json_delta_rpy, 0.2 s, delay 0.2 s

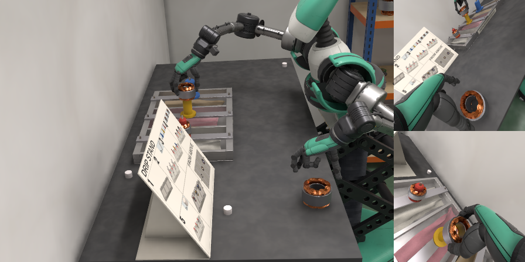R 605 -30 156, 3 -3 -100, 95 30 2, 61, tips 17 10 125, 24 86 126, 7 85 125, -10 43 56, -22 42 51. L 239 515 107, 1 0 -100, -87 49 -1, 96, tips 15 12 123, 24 -104 125, 6 -106 125, -10 -41 66, -22 -39 60. Base. Camera 539 1632 845, 2 -89 -46, -100 1 -7

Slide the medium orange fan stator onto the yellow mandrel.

{"right": {"position": {"x": 0.0, "y": 0.2, "z": -5.2}, "grip": 0.48, "thumb": {"thumb_x": -1.2, "thumb_y": -0.1, "thumb_z": 0.1}}}
